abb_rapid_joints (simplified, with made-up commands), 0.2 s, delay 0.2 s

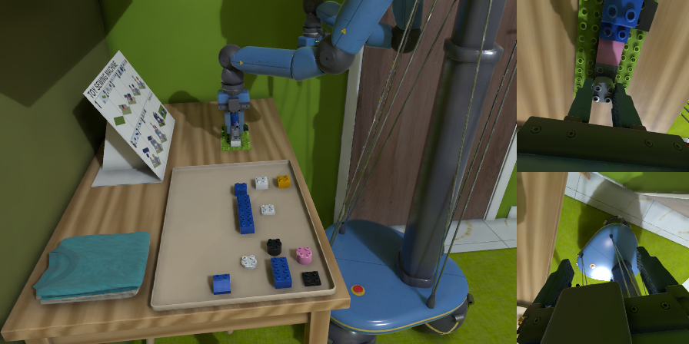R joints 12 -15 127 0 -112 27, 326 -266 158, 0 1 -100, -63 -78 0, 94. L joints -20 20 68 0 -88 127, 526 57 55, 0 0 -100, -96 -30 0, 30. Torso joints 748. Base. Camera 194 1153 574, 20 -84 -51, -98 -22 -2
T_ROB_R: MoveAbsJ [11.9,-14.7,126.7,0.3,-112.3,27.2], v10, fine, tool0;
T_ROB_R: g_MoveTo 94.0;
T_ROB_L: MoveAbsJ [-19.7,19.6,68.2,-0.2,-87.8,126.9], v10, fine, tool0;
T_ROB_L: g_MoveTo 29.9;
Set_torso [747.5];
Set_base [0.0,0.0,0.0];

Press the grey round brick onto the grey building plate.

T_ROB_R: MoveAbsJ [11.8,-14.4,126.4,0.3,-112.3,27.2], v10, fine, tool0;
T_ROB_L: MoveAbsJ [-19.6,20.0,65.9,-0.2,-85.9,126.9], v50, fine, tool0;
T_ROB_L: g_MoveTo 1.4;
Set_base [-0.1,-0.1,0.0];
